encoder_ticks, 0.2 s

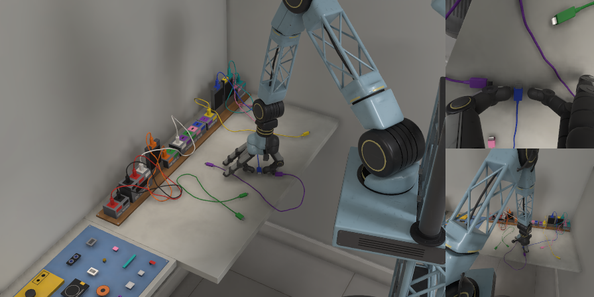R joints 41 46 6 126 5 5 -58, 491 -283 825, 10 3 -99, 96 28 10, 28, tips 0 -27 157, 30 117 163, 0 24 160, -30 119 162. Torso joints 591. Base. Camera 116 1434 2290, 22 -76 -61, -96 -27 -2
2513,2568,2114,3480,2106,2105,1385,28,0,-27,157,30,117,163,0,24,160,-30,119,162,591,0,0,2048

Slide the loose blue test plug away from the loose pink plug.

2514,2568,2114,3481,2106,2105,1385,31,0,-30,158,30,122,159,0,25,160,-30,124,157,591,0,0,2048
